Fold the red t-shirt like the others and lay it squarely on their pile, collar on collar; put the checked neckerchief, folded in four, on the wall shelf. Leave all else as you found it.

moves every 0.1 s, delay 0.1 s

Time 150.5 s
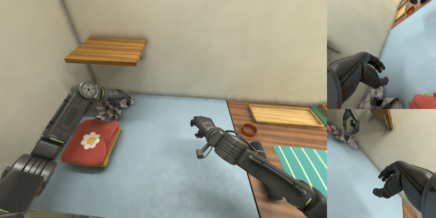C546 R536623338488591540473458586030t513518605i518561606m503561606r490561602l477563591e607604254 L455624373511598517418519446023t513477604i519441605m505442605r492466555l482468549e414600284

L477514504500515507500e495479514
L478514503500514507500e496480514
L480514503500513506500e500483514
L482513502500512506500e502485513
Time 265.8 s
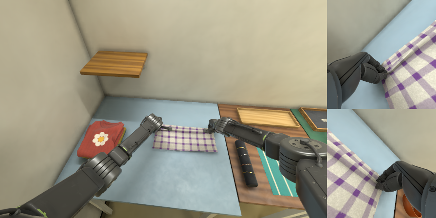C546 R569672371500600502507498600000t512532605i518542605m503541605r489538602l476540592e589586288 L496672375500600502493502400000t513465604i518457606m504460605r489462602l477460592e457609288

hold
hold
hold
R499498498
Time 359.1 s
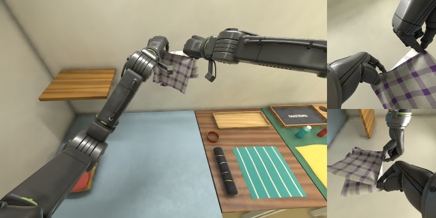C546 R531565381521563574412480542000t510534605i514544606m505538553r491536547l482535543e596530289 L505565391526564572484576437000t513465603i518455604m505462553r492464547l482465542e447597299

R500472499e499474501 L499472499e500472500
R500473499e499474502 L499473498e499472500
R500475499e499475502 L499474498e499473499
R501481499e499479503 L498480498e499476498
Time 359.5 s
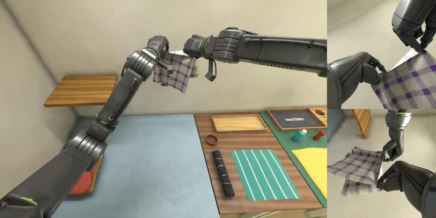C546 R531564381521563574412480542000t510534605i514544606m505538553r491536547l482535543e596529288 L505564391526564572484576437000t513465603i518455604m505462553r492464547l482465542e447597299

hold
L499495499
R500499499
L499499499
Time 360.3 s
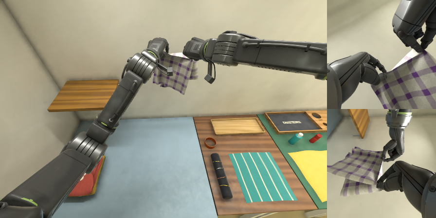C546 R531566381521563574412480542000t510534605i514544606m505538553r491536547l482535543e596531289 L505566391526564572484576437000t513465603i518455604m505462553r492464547l482465542e447598298

B500503512
B500508529
B499513546
B499516558
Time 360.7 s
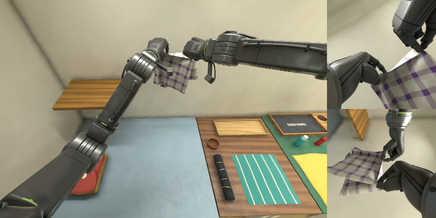C546 R530566382521563574412480542000t510534605i514544606m505538553r491536547l482535543e595531289 L504566391526564572484576438000t513465603i518455604m505462553r492464547l482465542e445598299

B499518565
B499518565
B499517559
B499513548
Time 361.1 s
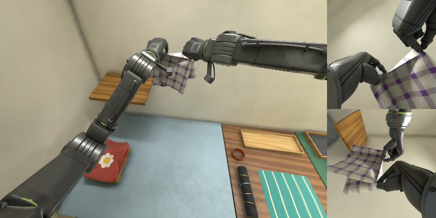C546 R531566381522563574411480542000t510534605i514544606m505538553r491536547l482535543e597531288 L505566391526564572485576437000t513465603i518455604m505462553r492464547l482465542e447598298

B499509532
B500504514
hold
R505500499
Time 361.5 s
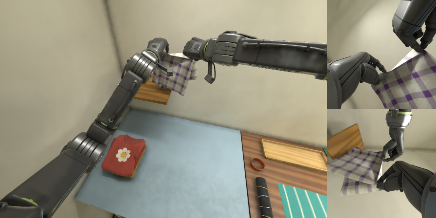C546 R531566381522563574412481542000t510534605i514544606m505538553r491536547l482535543e598531289 L505566391526564572485576437000t513465603i518455604m505462553r492464547l482465542e448598299

hold
hold
hold
R497499498 L497499498
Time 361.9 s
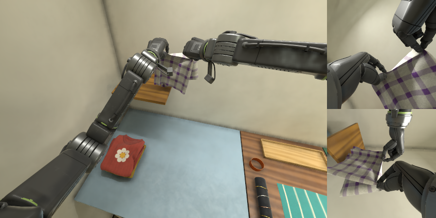C546 R531566381521563574412480542000t510534605i514544606m505538553r491536547l482535543e596531289 L505566391526564572484576437000t513465603i518455604m505462553r492464547l482465542e446598298

hold
hold
hold
hold
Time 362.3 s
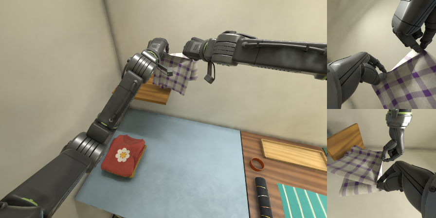C546 R531566382521563574412480542000t510534605i514544606m505538553r491536547l482535543e596531289 L505566391526564572484576437000t513465603i518455604m505462553r492464547l482465542e447598299

hold
hold
hold
hold
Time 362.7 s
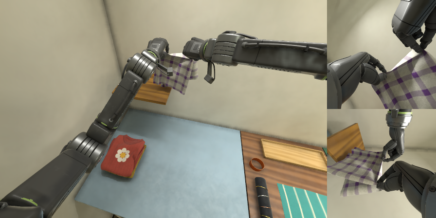C546 R531566381521563574412480542000t510534605i514544606m505538553r491536547l482535543e596531289 L505566391526564572484576437000t513465603i518455604m505462553r492464547l482465542e447598298

hold
hold
hold
hold
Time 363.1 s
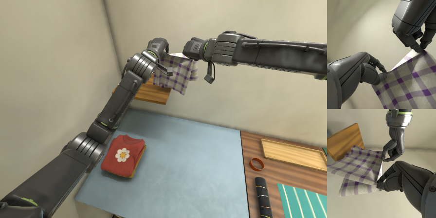C546 R531566382521563574412480542000t510534605i514544606m505538553r491536547l482535543e596531289 L505566391526564572484576437000t513465603i518455604m505462553r492464547l482465542e447598299

R500499498
hold
B501502503
B505509514
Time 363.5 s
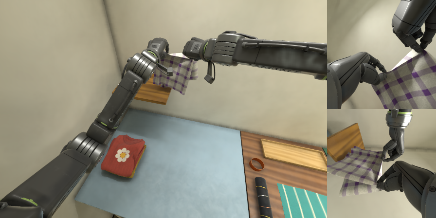C546 R531566381521563574412480542000t510534605i514544606m505538553r491536547l482535543e596531289 L505566391526564572484576437000t513465603i518455604m505462553r492464547l482465542e447598299

B510517525
B511519528
B507512518
hold
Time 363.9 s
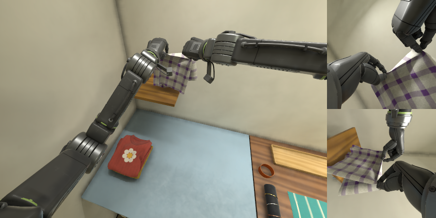C546 R530566382521563574412480542000t510534605i514544606m505538553r491536547l482535543e594531290 L504566391526564572484576437000t513465603i518455604m505462553r492464547l482465542e445598299

hold
hold
hold
hold
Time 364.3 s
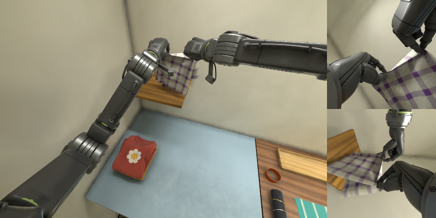C546 R531566381522563575412480542000t510534605i514544606m505538553r491536547l482535543e597531289 L505566390526564572484576438000t513465603i518455604m505462553r492464547l482465542e447598299

hold
hold
hold
hold
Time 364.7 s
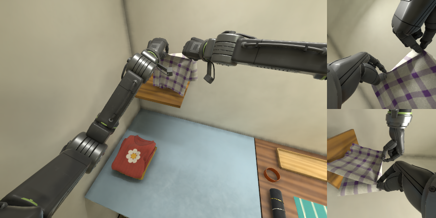C546 R531567382522563574411481542000t510534605i514544606m505538553r491536547l482535543e597531289 L505567391526564572484576437000t513465603i518455604m505462553r492464547l482465542e447598298

hold
hold
hold
hold
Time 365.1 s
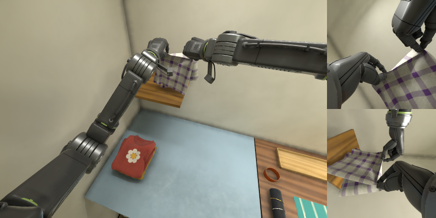C546 R531566381521563575412480542000t510534605i514544606m505538553r491536547l482535543e596531289 L505566391526564572484576437000t513465603i518455604m505462553r492464547l482465542e446598299

R498499500500500500500
R499499502500501503500 L499499502
R499498505499501507500 L498499505e496492505
R499499510499502511500 L498499510e494488508
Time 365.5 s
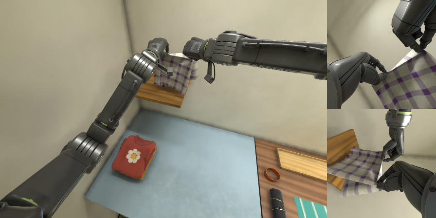C546 R531566382521563574412480542000t510534605i514544606m505538553r491536547l482535543e596531289 L505566391526564572484576437000t513465603i518455604m505462553r492464547l482465542e447598298

R498499514498503514500 L496499514500499501500e493486509
R497499517498503515500 L495499517e497486509
R496499519498503517500 L494499518e500487508
R496499520498503518500 L494499519501499501500e502487508
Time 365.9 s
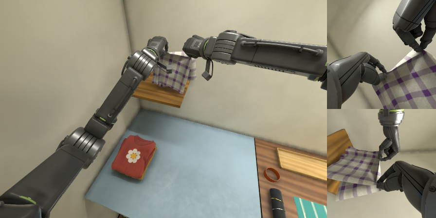C546 R530566386515567572416469545000t510534605i514544606m505538553r491536547l482535543e595534291 L504566395525565572484576437000t513465603i518455604m505462553r492464547l482465542e445594301

R496499520498504520500 L494499520
R497499521498504521500 L495499521501499501500
R497499522498504521500 L494499522
R497499523498504522500 L494499522501499501500
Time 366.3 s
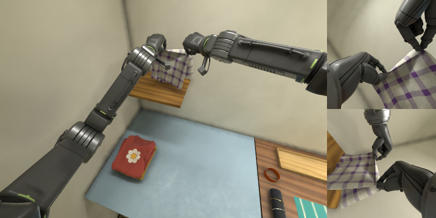C546 R528566393503571570426454550000t510534605i514543606m505538553r491536547l482535543e592539293 L502567402524565573484576437000t513465603i518455604m505462553r492464547l482465542e445590303

R496500523498504522500 L494499522
R496500523498504522500 L494499522501499501500
R496499522499504521500 L495499521
R496499521499504520500 L495499520500499501500
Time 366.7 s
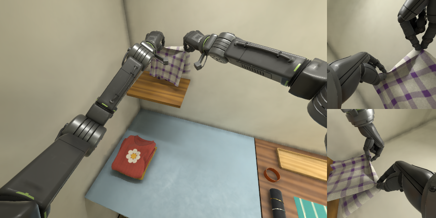C546 R527566401489572568441440554000t510534605i514543606m505538553r491536547l482535543e588546296 L500567410523564573484577438000t512465603i518455604m505462553r492464547l482465542e447586306

R497500520498504519500 L495499519
R497500518498504518500 L495499518501499501500
R497499516499504516500 L495498516501499501500
R497499514499503514500 L496499514
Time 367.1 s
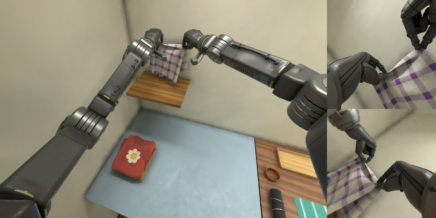C546 R525567408476570567457431558000t509535604i514543605m505538553r491536547l482535543e582550299 L499567417521564573483576438000t512465602i518455604m505462553r492464547l482465542e450580308

R497499511499503512500 L496499511
R498498506500502508500
L498498502
R500500498500501502500
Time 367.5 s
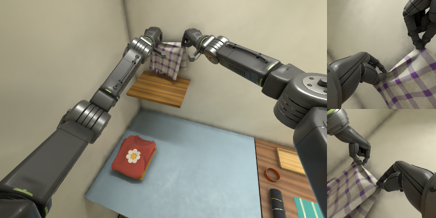C546 R524566413468568567469426560000t505538603i515538604m505538553r491536547l482535543e576550301 L498567421521564574483577438000t512465602i518455604m505462553r492464547l482465542e452576309

Rt510518493
hold
L498499498
Rt510517494
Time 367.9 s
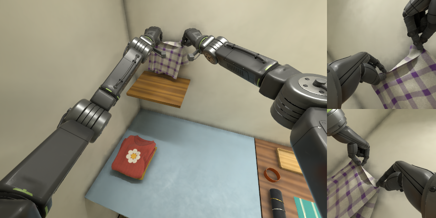C546 R524566413467567567471426560000t504542602i516535603m505538552r491536547l482535543e575551301 L498566422521564574483577438000t512465602i518455604m505462553r492464547l482465542e452576310

hold
Rt510517493i503484491
hold
Rt510518493
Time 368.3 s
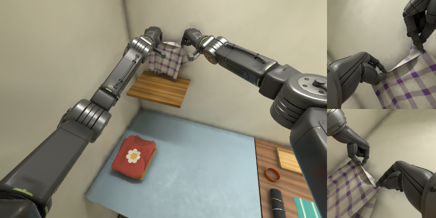C546 R524566414467567567471426560000t504542602i516535603m505539553r491536547l482535543e575551301 L498567422521564574483577438000t512465602i518455604m505462553r492464547l482465542e452576309

hold
hold
hold
Rt511519492i503484490
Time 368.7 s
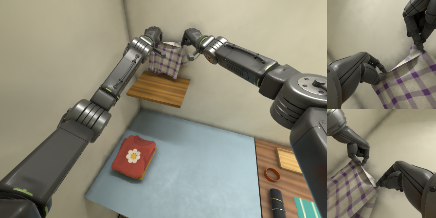C546 R524566414467567567471426560000t504542603i516535603m505540553r491536547l482535543e575551301 L498567422521564574483577438000t512465602i518455604m505462553r492464547l482465542e452576310

hold
hold
hold
hold
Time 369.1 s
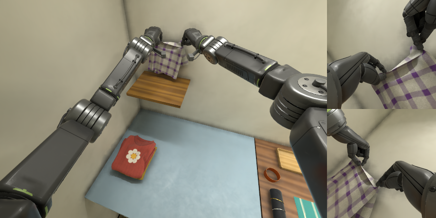C546 R524566414467567567471426560000t504542603i516534602m505540553r491536547l482535543e575551301 L498567422521564574483577438000t512465602i518455604m505462553r492464547l482465542e452576310

hold
hold
hold
hold
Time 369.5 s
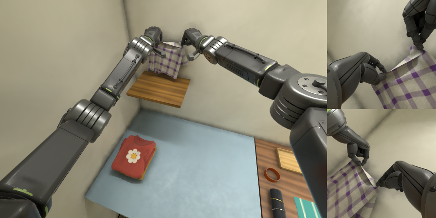C546 R524566414467567567471426560000t504542603i516534602m505540553r491536547l482535543e575551301 L498567422521564574483577438000t512465602i518455604m505462553r492464547l482465542e452576310

hold
hold
hold
hold
R500500495503500493500
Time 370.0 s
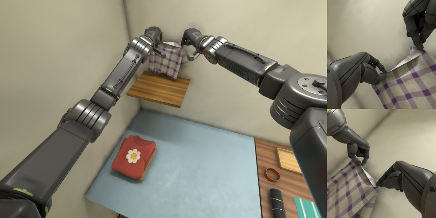C546 R524566414467567567471426560000t504542603i516534602m505540553r491536547l482535543e575551301 L498567422521564574483577438000t512465602i518455604m505462553r492464547l482465542e452576310

R500500494506499487500 L498500498
R499501494508498483500
R499501494509498481500
R499502494509498480500 L498500498
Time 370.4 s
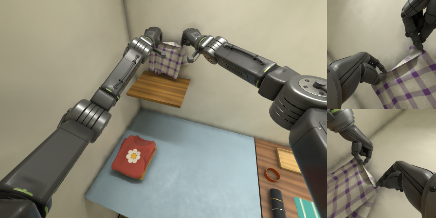C546 R524566413474566570461426555000t504542603i516535603m505540553r491536547l482535543e575552301 L498567422521564574483577438000t512465602i518455604m505462553r492464547l482465542e452576309

R500502494510499480500 L498500497
R500502494510498480500 L498501497
R500502494510499480500
R501502494509498480500
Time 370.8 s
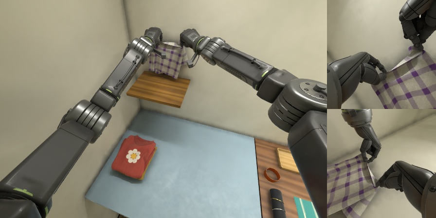C546 R524567413486563577445431547000t504542603i516535603m505540553r491536547l482535543e576554301 L498567421521564574483577438000t512465602i518455604m505462553r492464547l482465542e452576309

R500502494509499480500 L497500498
R501502495509499479500 L497500498
R501503495509499479500 L497501498
R500502495510498480500i503486491
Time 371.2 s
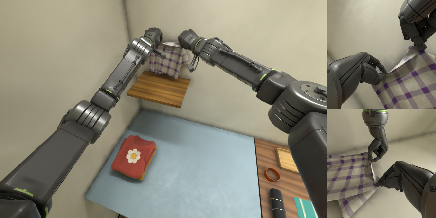C546 R524568412498556583431440539000t506544602i516530600m505540553r491536547l482535543e576555301 L498567422520564574483577438000t512464602i518455604m505462553r492464547l482465542e452576309

R498502496510498480500i502491495 L500501497
R498502496510498481500t509517493
R498502496509498481500 L500500497i499515493
R499502496509498481500t507493502i498513505m500497502r500500502l501500502 L499500497
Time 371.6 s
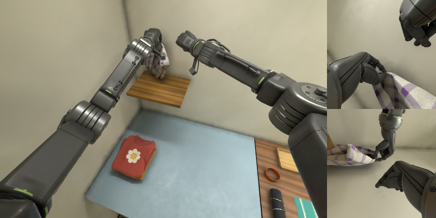C546 R524568412507546588418452532000t506544602i516529600m505540553r491536547l482535543e577556301 L497568421520564574483577438000t511464602i518455604m505462553r492464547l482465542e452577309

R499502496509498481500m500497505r500499504l501499504 L499500497
R499502496509498481500m500497506r500498506l501498505 L499501497t506485494
R499503496509498481500t507511495i501494497m500499503r500499502l500499502
Rt507505499i500499500m500500498r500501498l500500498
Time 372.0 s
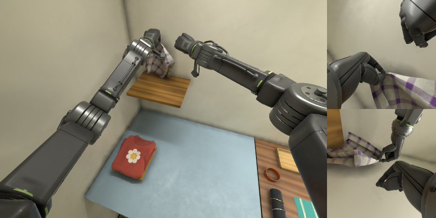C546 R524568412514535593409468526000t507541602i516534602m505537557r491534552l482533547e577556301 L497568421520564574483577438000t508464602i514455604m505462553r492464547l482465542e452577309

R500501497504499492500t506500501i500504502m500500498r500500498l500500498
Rt505499501r500501498l500501499 Li503516492
Rt504494503i499509503m500499502r500499502l500500502
R500499498500500500500t505499501i500504501m500499503r500500503l500500503
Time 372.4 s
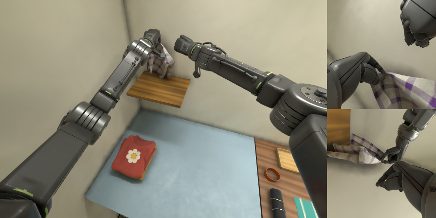C546 R524569412516529594406476523000t507542602i516534602m505537556r491535550l482534545e577556301 L497569421520564574483577438000t509464602i514455604m505462553r492464547l482465542e452577309

hold
Rt505501500i501503501m500500501r500500501l501500500
Rr500500499
Rt504500501m500500499
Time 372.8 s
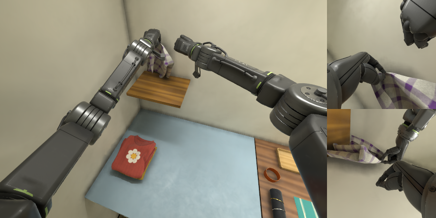C546 R524569412516529594406475524000t507542603i516535602m505537558r491535552l482534547e577556301 L497569421520564574483577438000t509464602i515455604m505462553r492464547l482465542e452577309

R499499496 L501498496
hold
Rt503500500i501503502
hold
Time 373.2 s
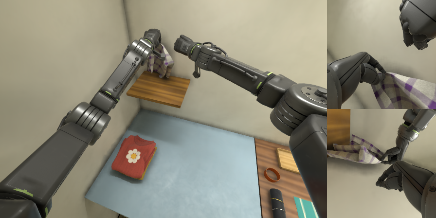C546 R524569411516529594406475524000t508541603i517535602m505537558r491534551l482534547e578556301 L498568421520564574483577438000t509464602i515455604m505462553r492464547l482465542e452578309

hold
hold
Rt502499500
hold
